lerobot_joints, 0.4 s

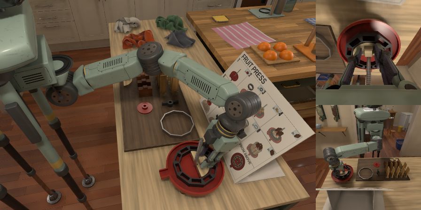R joints 13 107 94 66 59 99 -69, 599 -441 84, -24 5 -97, -20 -98 -1, 35. Torso joints 618. Base. Camera 301 -699 702, 30 64 -71, 91 -42 0
{"j1.pos": 12.6, "j2.pos": 107.2, "j3.pos": 94.2, "j4.pos": 66.0, "j5.pos": 59.2, "j6.pos": 99.0, "j7.pos": -68.7, "grip.pos": 29, "t1.pos": 618.3, "forward.pos": 0.0, "left.pos": 0.0, "turn_left.pos": 0.0}

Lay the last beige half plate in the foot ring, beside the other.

{"j1.pos": 9.7, "j2.pos": 109.0, "j3.pos": 92.8, "j4.pos": 66.7, "j5.pos": 57.9, "j6.pos": 100.4, "j7.pos": -69.2, "grip.pos": 29, "t1.pos": 618.3, "forward.pos": -0.1, "left.pos": 0.1, "turn_left.pos": 0.0}
